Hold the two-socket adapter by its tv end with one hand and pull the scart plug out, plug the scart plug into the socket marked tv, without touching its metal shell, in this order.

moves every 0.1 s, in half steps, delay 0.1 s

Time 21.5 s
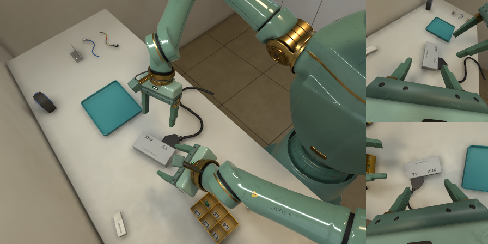C559 R465650343479592466415500552085e506590427 L473651309433557548555495583075e572600253

hold
hold
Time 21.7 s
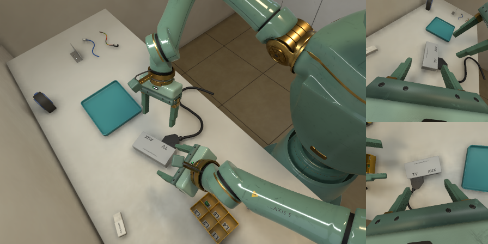C559 R465650343479592466415500552085e506590427 L473651309433557548555495583075e572600253

hold
hold
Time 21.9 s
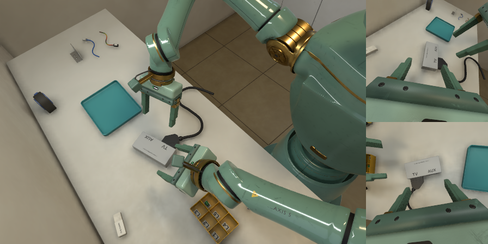C559 R465650343479592466415500552085e506590427 L473651309433557548555495583075e572600253

done
